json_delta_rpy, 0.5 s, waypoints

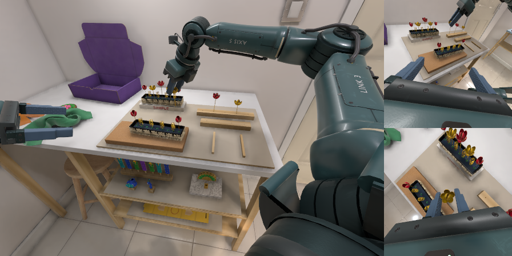R 569 -301 961, 48 12 -87, 25 -97 0, 31. L 538 28 972, 7 -92 -38, -100 -7 0, 110. Base. Head -35 37. Camera 100 -50 1184, 65 -46 -60, -58 -82 0

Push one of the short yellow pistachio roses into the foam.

{"right": {"position": {"x": -1.1, "y": 115.2, "z": 9.0}, "rotation": {"roll": 0.2, "pitch": 0.2, "yaw": 2.2}, "grip": 0.27}, "left": {"position": {"x": 0.4, "y": 0.4, "z": 0.2}}, "base": {"forward": 0.0, "left": 0.2, "turn_left": 0.0}}
